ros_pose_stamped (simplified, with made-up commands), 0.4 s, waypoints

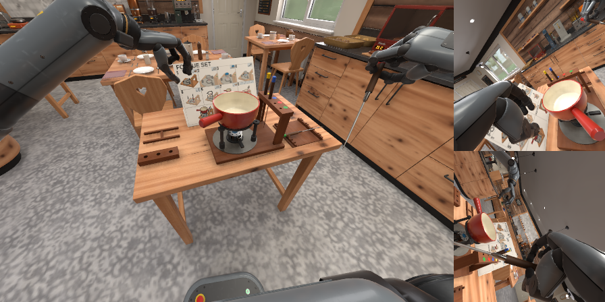R 479 -426 1157, 77 3 -64, 44 71 56, 2, tips 17 33 107, 25 56 109, 6 45 63, -14 43 56. L 629 60 1125, 21 -26 -94, -61 72 -34, 26, tips 17 -25 123, 25 -68 125, 6 -68 124, -13 -40 67. Base. Camera 130 -11 1286, 70 -9 -71, -13 -99 0
right_pose: {position: {x: 0.4794, y: -0.4258, z: 1.1573}, orientation: {x: 0.342, y: 0.839, z: 0.174, w: 0.385}}
right_gripper: {position: 0.0017}
right_thumb: {thumb_x: 0.0172, thumb_y: 0.0326, thumb_z: 0.1071}
right_index: {index_x: 0.0248, index_y: 0.0564, index_z: 0.1088}
right_middle: {middle_x: 0.0056, middle_y: 0.0452, middle_z: 0.0631}
right_ring: {ring_x: -0.0136, ring_y: 0.0429, ring_z: 0.0561}
left_pose: {position: {x: 0.6292, y: 0.0601, z: 1.1248}, orientation: {x: -0.338, y: 0.925, z: -0.163, w: 0.055}}
left_gripper: {position: 0.0261}
left_thumb: {thumb_x: 0.0169, thumb_y: -0.0255, thumb_z: 0.1234}
left_index: {index_x: 0.0254, index_y: -0.0679, index_z: 0.1247}
left_middle: {middle_x: 0.0056, middle_y: -0.0683, middle_z: 0.1242}
left_ring: {ring_x: -0.0131, ring_y: -0.0404, ring_z: 0.0668}
base: {forward: 0.0000, left: 0.0000, turn_left: 0.000}

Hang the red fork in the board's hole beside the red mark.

right_pose: {position: {x: 0.5599, y: -0.3651, z: 1.2092}, orientation: {x: 0.167, y: 0.815, z: 0.231, w: 0.505}}
right_gripper: {position: 0.0000}
right_thumb: {thumb_x: 0.0188, thumb_y: 0.0385, thumb_z: 0.1050}
right_index: {index_x: 0.0248, index_y: 0.0509, index_z: 0.1060}
right_middle: {middle_x: 0.0056, middle_y: 0.0453, middle_z: 0.0631}
right_ring: {ring_x: -0.0134, ring_y: 0.0424, ring_z: 0.0565}
left_pose: {position: {x: 0.6293, y: 0.0601, z: 1.1248}, orientation: {x: -0.338, y: 0.925, z: -0.163, w: 0.055}}
left_gripper: {position: 0.0258}
left_thumb: {thumb_x: 0.0170, thumb_y: -0.0255, thumb_z: 0.1234}
left_index: {index_x: 0.0258, index_y: -0.0676, index_z: 0.1247}
left_middle: {middle_x: 0.0056, middle_y: -0.0683, middle_z: 0.1247}
left_ring: {ring_x: -0.0133, ring_y: -0.0404, ring_z: 0.0669}
